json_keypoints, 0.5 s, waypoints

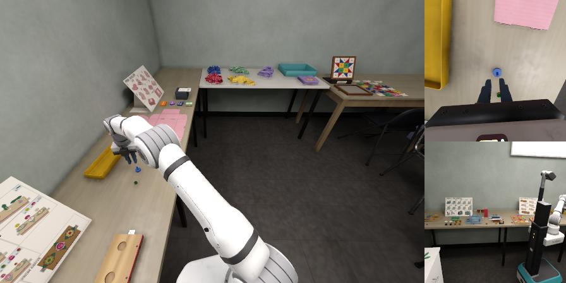R 646 408 79, 0 0 -100, -1 -100 0, 17. Base. Head -12 40. Camera 6 132 683, 75 -16 -64, -21 -98 0
{"arm": {"points": [646.9, 408.7, 198.8, 646.6, 427.0, 78.7, 646.2, 389.7, 78.8]}, "base": [0.0, 0.0, 0.000], "head": [-0.216, 0.698]}

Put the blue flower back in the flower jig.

{"arm": {"points": [650.0, 403.2, 176.5, 649.7, 421.5, 56.5, 649.2, 384.2, 56.6]}, "base": [-2.1, 0.4, -0.004]}
